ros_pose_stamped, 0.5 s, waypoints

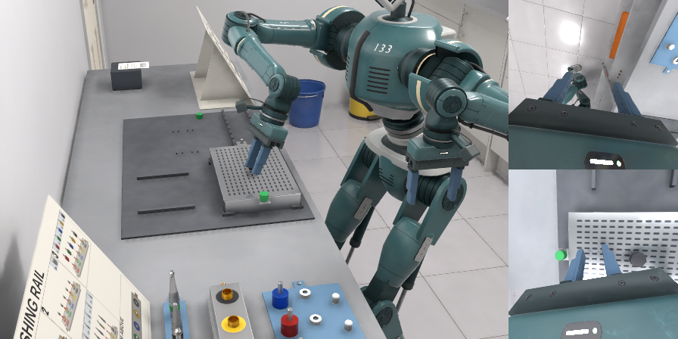R 472 25 101, 40 -2 -91, -8 -100 -2, 32. L 293 442 172, 0 0 -100, 94 -34 0, 75. Base. Camera 1119 1200 785, -43 -78 -46, -87 49 -1
right_pose: {position: {x: 0.4717, y: 0.0253, z: 0.1007}, orientation: {x: -0.978, y: 0.043, z: -0.206, w: 0.001}}
right_gripper: {position: 0.0316}
left_pose: {position: {x: 0.2929, y: 0.4416, z: 0.1724}, orientation: {x: 0.818, y: 0.575, z: 0.000, w: 0.001}}
left_gripper: {position: 0.0752}
base: {forward: 0.0000, left: 0.0000, turn_left: 0.000}

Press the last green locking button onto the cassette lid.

right_pose: {position: {x: 0.4355, y: -0.1650, z: 0.0985}, orientation: {x: -0.972, y: 0.170, z: -0.159, w: -0.010}}
left_pose: {position: {x: 0.2930, y: 0.4414, z: 0.1726}, orientation: {x: 0.818, y: 0.575, z: 0.000, w: 0.000}}
base: {forward: 0.0001, left: 0.0002, turn_left: 0.000}
